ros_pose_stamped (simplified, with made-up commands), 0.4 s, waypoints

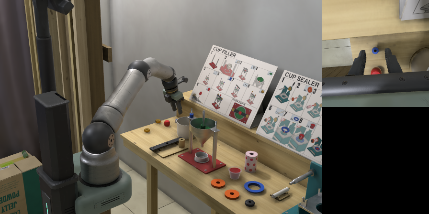R 700 362 72, 29 0 -96, 0 -100 0, 38. Camera -679 -1346 1075, 55 73 -41, 80 -60 0
pose: {position: {x: 0.7003, y: 0.3616, z: 0.0725}, orientation: {x: 0.989, y: -0.001, z: 0.146, w: 0.001}}
gripper: {position: 0.0378}

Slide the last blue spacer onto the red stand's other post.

pose: {position: {x: 0.7006, y: 0.3628, z: 0.0174}, orientation: {x: 0.989, y: 0.004, z: 0.149, w: 0.000}}
